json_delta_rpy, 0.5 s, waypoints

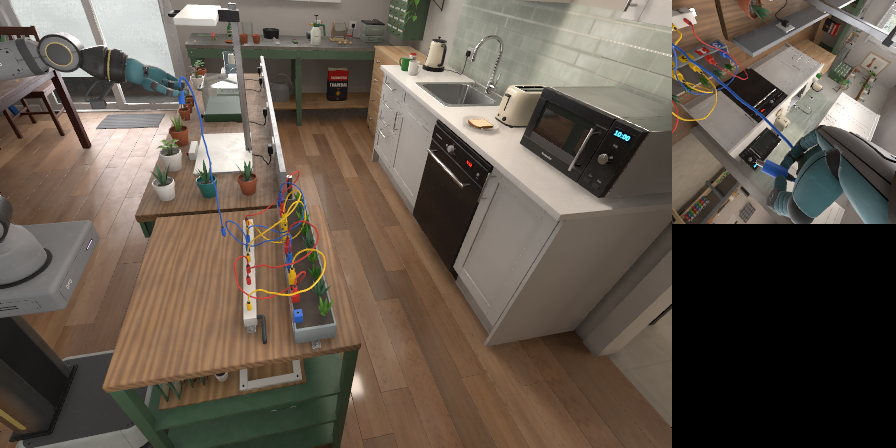R 549 43 1341, 82 -50 -28, 48 86 -15, 2, tips 13 28 90, 15 47 91, 5 38 52. Base. Camera 696 -751 1595, 21 75 -63, 97 -22 6

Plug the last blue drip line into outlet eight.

{"arm": {"position": {"x": -0.8, "y": -0.2, "z": 0.1}, "grip": 0.00, "thumb": {"thumb_x": 2.9, "thumb_y": 13.0, "thumb_z": -7.0}, "index": {"index_x": 3.0, "index_y": -11.8, "index_z": -6.8}, "middle": {"middle_x": 0.0, "middle_y": -0.9, "middle_z": 0.9}}, "base": {"forward": 0.0, "left": 0.2, "turn_left": 0.0}}
